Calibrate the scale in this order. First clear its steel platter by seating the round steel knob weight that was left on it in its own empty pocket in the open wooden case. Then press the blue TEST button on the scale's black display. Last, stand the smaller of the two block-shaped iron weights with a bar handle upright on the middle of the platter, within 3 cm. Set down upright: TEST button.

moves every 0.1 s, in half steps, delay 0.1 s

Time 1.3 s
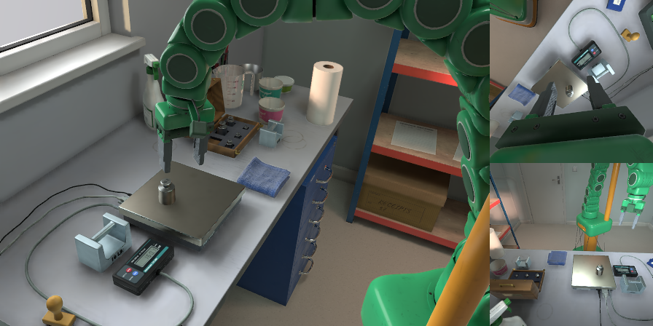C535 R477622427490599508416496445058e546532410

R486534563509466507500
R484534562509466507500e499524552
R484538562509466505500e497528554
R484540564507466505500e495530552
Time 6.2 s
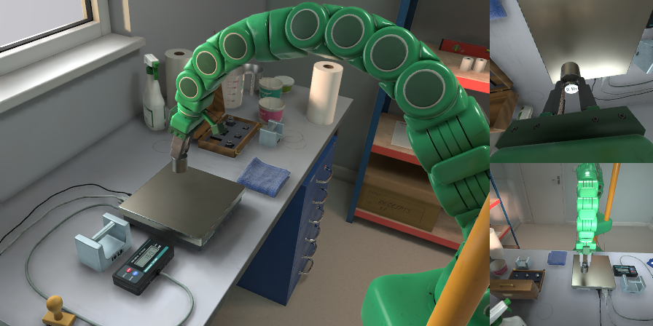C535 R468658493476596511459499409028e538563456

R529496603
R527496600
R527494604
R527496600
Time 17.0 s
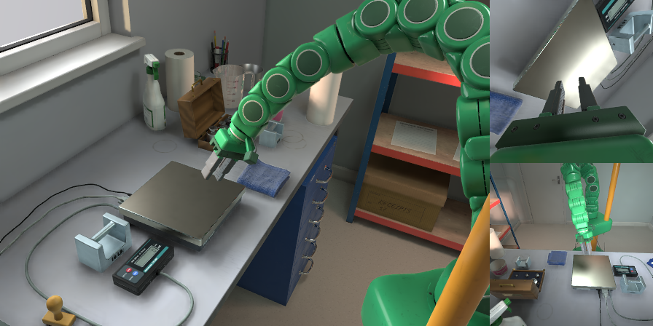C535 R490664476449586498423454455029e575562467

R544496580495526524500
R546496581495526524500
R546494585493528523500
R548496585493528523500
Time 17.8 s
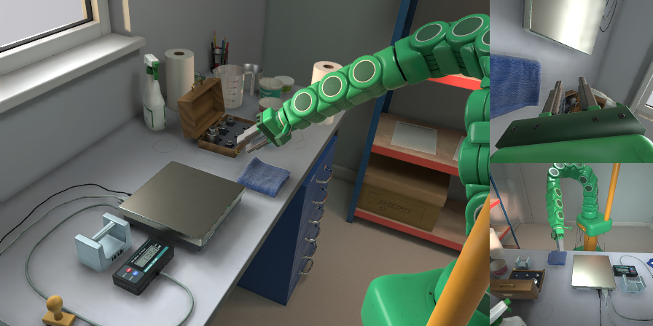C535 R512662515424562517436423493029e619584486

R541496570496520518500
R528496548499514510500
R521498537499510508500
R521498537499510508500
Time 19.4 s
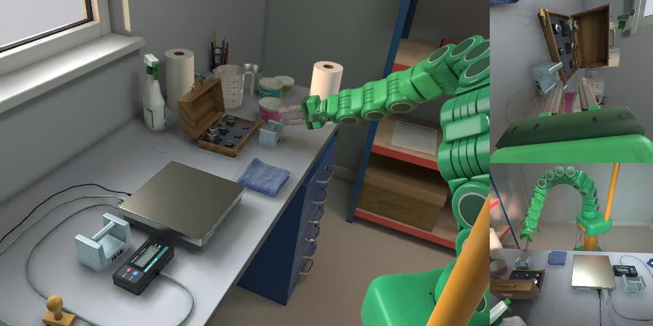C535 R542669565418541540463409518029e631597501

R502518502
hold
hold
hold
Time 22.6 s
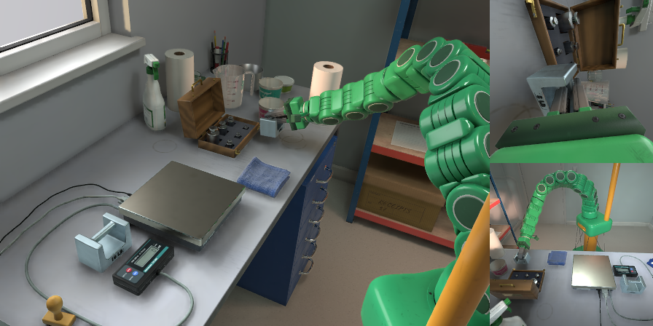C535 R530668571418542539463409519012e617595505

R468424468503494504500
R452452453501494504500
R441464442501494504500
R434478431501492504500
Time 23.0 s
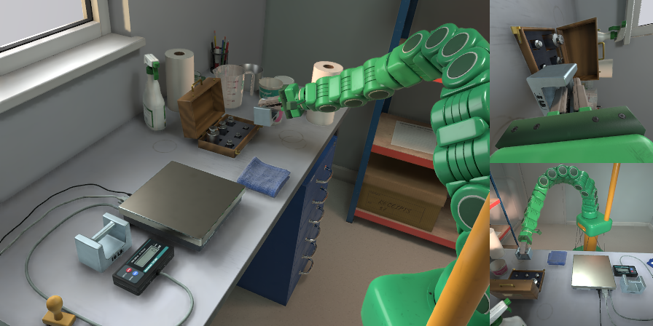C535 R520658562416540536464408516012e614588500

R427488426501490504500e470508480
R424490420501488504500e466512482
R426488416503486504500e464506481
R431488412501488504500e466502483
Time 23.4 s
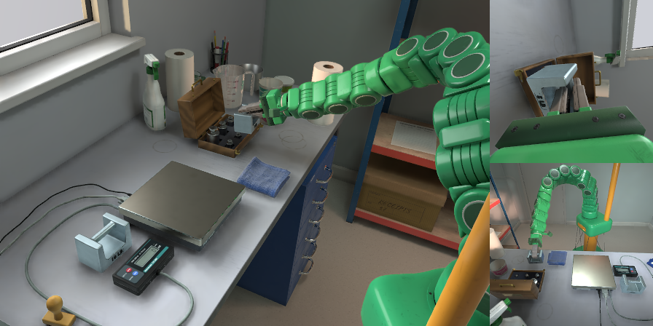C535 R506658547413538530464408513012e609590496

R435490409501488504500e464498483
R441488410501488504500e466498483
R444488406503486506500e462494485
R448490403501488506500e464496483
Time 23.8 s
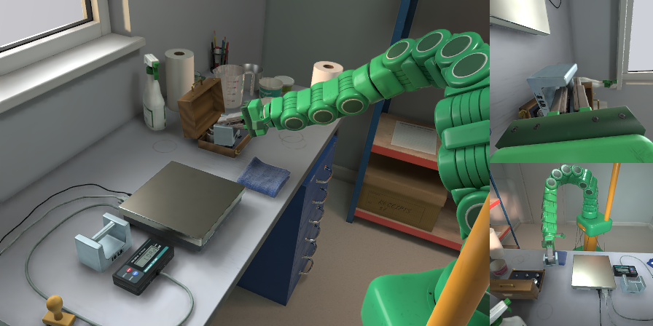C535 R491657528409536523466407509012e602591492

R452492401501488504500e464498479
R456490402501488504500e464494479
R459492396501490504500e461492477
R462492400502492502500e465498475
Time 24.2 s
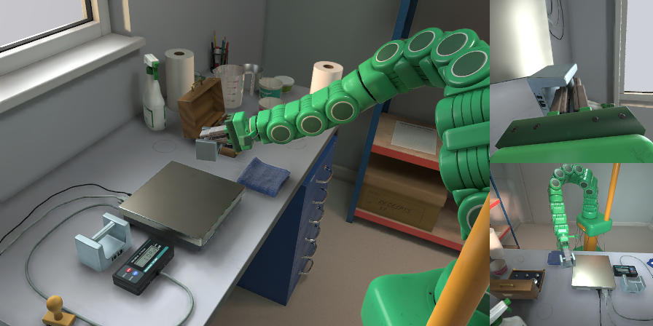C535 R480657506407533515468406506012e595591488

R462492400502492502500e463498473
R464492401501494504500e455494470
R467494409502496502500e451494470
R475506426
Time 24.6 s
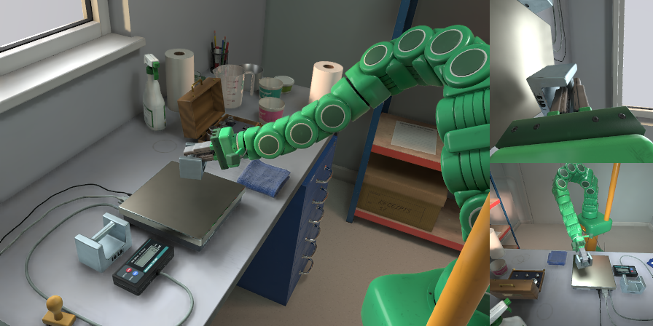C535 R471657482406532510468405504012e583590479

R483514447502498502500
R493516473
R500514488
hold
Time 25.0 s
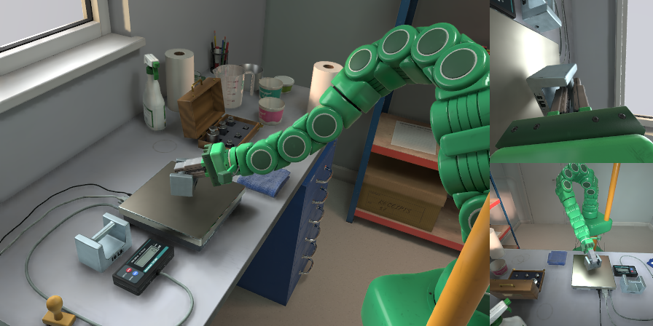C535 R468662474406531510469405503012e576591477

R502496500
hold
hold
R502500500
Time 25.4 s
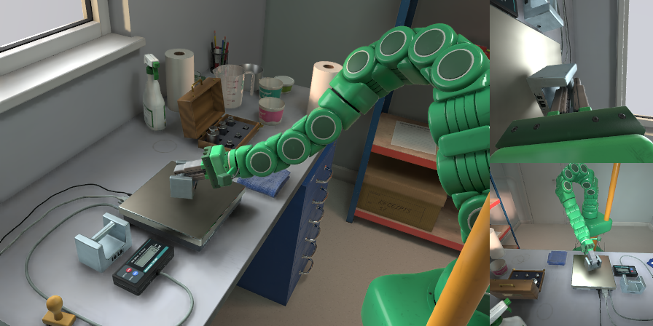C535 R468663474406532510469405503012e576591477

R502508500499500504500
R502512500
R502512500501500504500e499524508
R502508500
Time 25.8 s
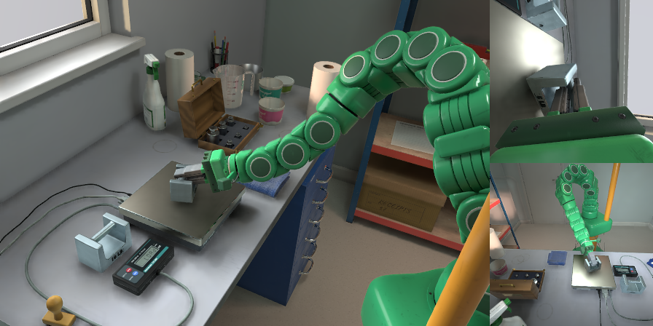C535 R468666474405530510470405503012e575594478

R502506498
R502500498500500500500
hold
R502496500
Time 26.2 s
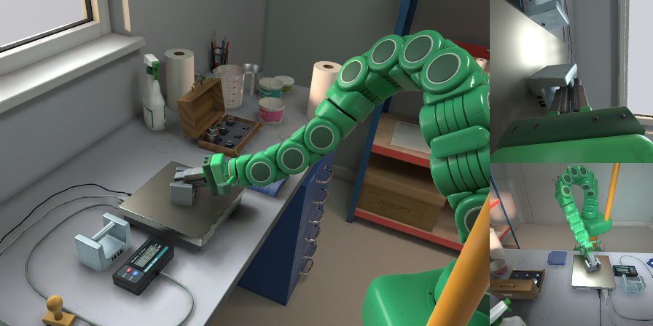C535 R468668474405529510471404503012e574597479

hold
hold
hold
R500500500500500498517
hold
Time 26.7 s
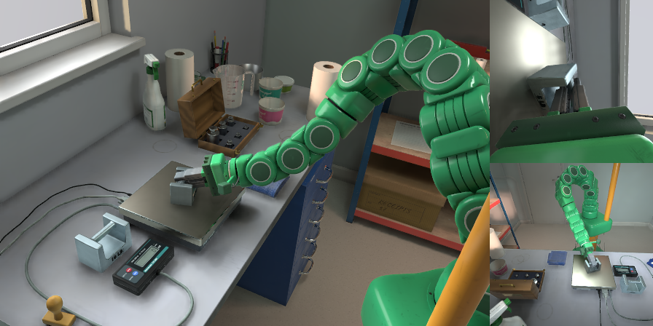C535 R468668474405529510471404503013e574597479

hold
hold
R502502498
R510500499
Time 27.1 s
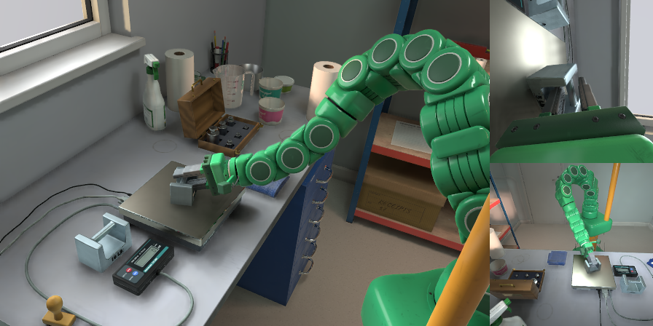C535 R468668474405530510471404503029e574597479

R520498499500500498500
R537492495499500492500
R549484494498500488500
R545468498498500486500
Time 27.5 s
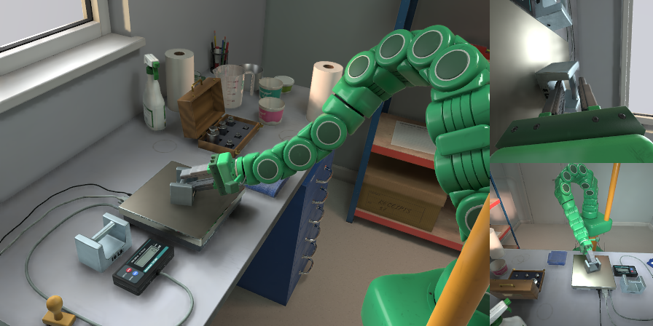C535 R475666473407534510466406504029e580592478

R533456498500500486500e537436479
R521444497499500492500e535442478
R512440498e533452482
R508456499e526468487
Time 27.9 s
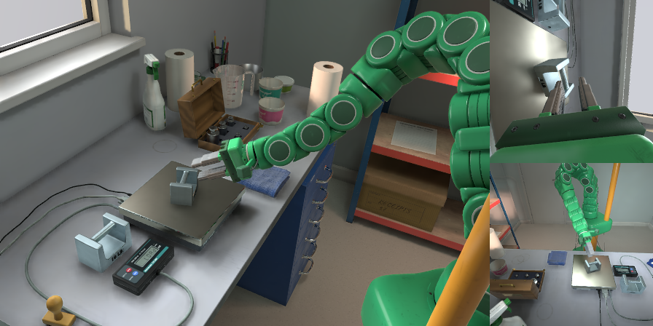C535 R480657473409540510460408504029e586582474

R504470501e517480492
R502486500e508490497
Re504498501
hold
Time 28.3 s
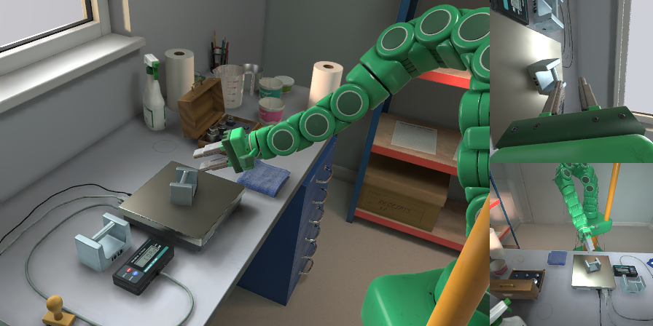C535 R481652473409540510460408504029e590577473

hold
hold
hold
hold
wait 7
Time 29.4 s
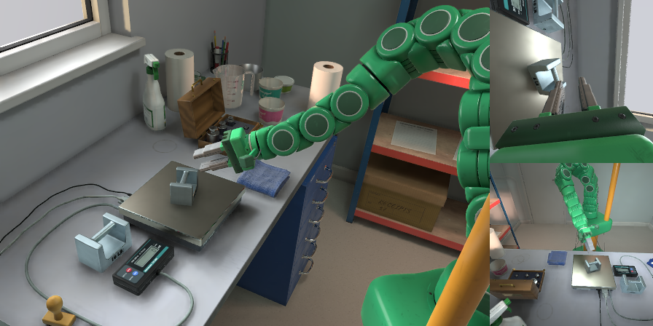C535 R481652473409540510460408504029e590577473

hold
hold
hold
hold
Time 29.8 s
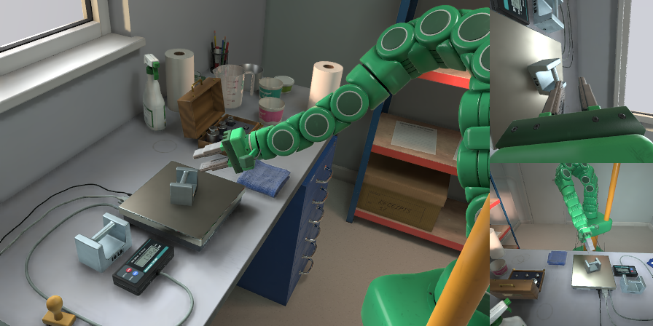C535 R481652473409540510460408504029e590577473

done
